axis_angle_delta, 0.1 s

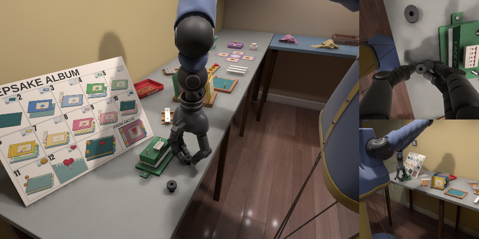R 499 54 35, 0 -1 -100, 98 -20 0, 17, tips 0 -19 176, 15 20 178, -15 21 178. Base. Camera 303 552 509, 36 -77 -54, -90 -43 1

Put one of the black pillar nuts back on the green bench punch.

position: 0.0 0.0 0.6; gripper: 0.0; thumb: 0.0 0.6 -0.2; index: 0.0 -0.4 -0.2; middle: 0.0 -0.6 -0.2
base: 0.0 0.0 0.0
